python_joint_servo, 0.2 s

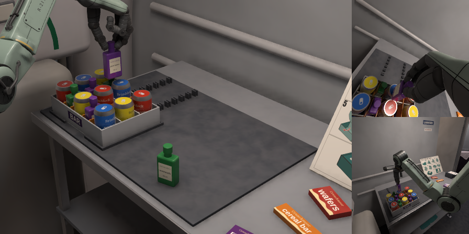R joints -2 14 117 -24 -99 31, 609 -50 1082, 1 -1 -100, 78 -63 2, 11, tips 20 41 148, 31 71 150, 9 72 150, -14 52 67. Torso joints 790. Camera -464 -716 1556, 80 36 -49, 40 -91 -1
arm.servo_j([-0.033, 0.239, 2.035, -0.419, -1.726, 0.533])
arm.gripper.move(0.011)
arm.move_thumb(0.020, 0.041, 0.148)
arm.move_index(0.031, 0.071, 0.150)
arm.move_middle(0.009, 0.072, 0.150)
arm.move_ring(-0.014, 0.052, 0.067)
torso.move(0.790)

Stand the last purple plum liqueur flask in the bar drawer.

arm.servo_j([0.032, 0.142, 2.152, -0.364, -1.714, 0.450])
arm.gripper.move(0.000)
arm.move_thumb(0.021, 0.053, 0.145)
arm.move_index(0.030, 0.064, 0.148)
arm.move_middle(0.008, 0.066, 0.147)
arm.move_ring(-0.013, 0.051, 0.068)
